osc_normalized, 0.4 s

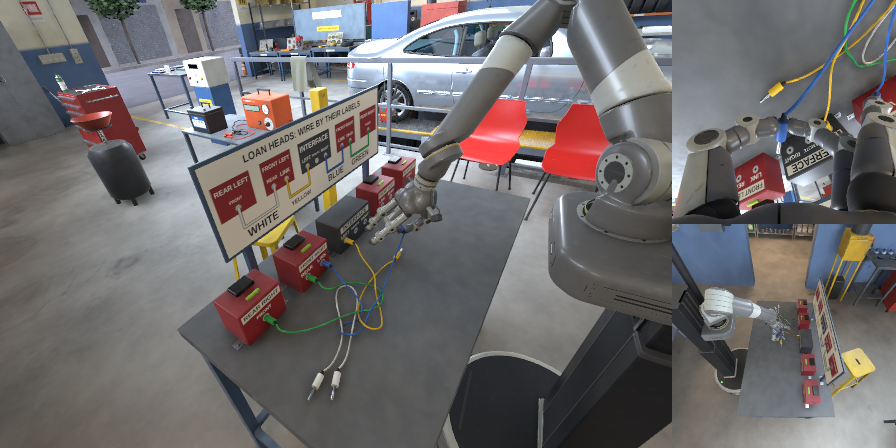R 512 -30 113, 30 3 -95, 65 72 23, 8, tips 0 -18 157, 30 108 170, 0 13 160, -30 95 176. Base. Camera 286 685 679, 44 -69 -58, -87 -49 -8

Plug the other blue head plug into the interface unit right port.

[0.200, -0.204, 0.000, -0.051, 0.093, 0.442, 1.00, 0.000, 0.000, 0.000, 0.000, 0.000, 0.000, 0.000, 0.000, 0.000, 0.000, 0.000, 0.000, 0.000, 0.000, 0.000]
